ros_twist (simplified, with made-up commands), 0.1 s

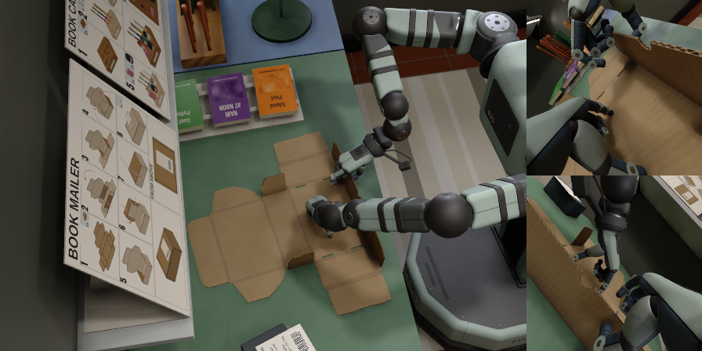R 483 -56 57, 34 8 -94, 92 17 35, 27, tips 11 13 90, 13 68 91, 5 37 63, -9 33 55. L 559 11 11, 1 0 -100, -19 98 0, 58, tips 13 8 102, 14 -87 104, 5 -36 63, -8 -34 56. Base. Camera 802 930 1653, -6 -55 -83, -97 21 -7

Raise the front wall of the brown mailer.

right_twist: {linear: {x: 0.101, y: -0.084, z: -0.043}, angular: {x: 0.00, y: 0.13, z: -0.29}}
right_gripper: {position: 0.026}
right_thumb: {thumb_x: 0.007, thumb_y: -0.010, thumb_z: 0.003}
right_index: {index_x: 0.000, index_y: 0.000, index_z: 0.000}
right_middle: {middle_x: 0.000, middle_y: 0.000, middle_z: 0.000}
right_ring: {ring_x: 0.000, ring_y: 0.000, ring_z: 0.000}
left_twist: {linear: {x: 0.000, y: 0.000, z: 0.000}, angular: {x: 0.00, y: 0.00, z: 0.00}}
left_gripper: {position: 0.043}
left_thumb: {thumb_x: 0.000, thumb_y: 0.000, thumb_z: 0.000}
left_index: {index_x: 0.000, index_y: 0.000, index_z: 0.000}
left_middle: {middle_x: 0.000, middle_y: 0.000, middle_z: 0.000}
left_ring: {ring_x: 0.000, ring_y: 0.000, ring_z: 0.000}
cmd_vel: {linear: {x: 0.000, y: 0.000}, angular: {z: 0.00}}
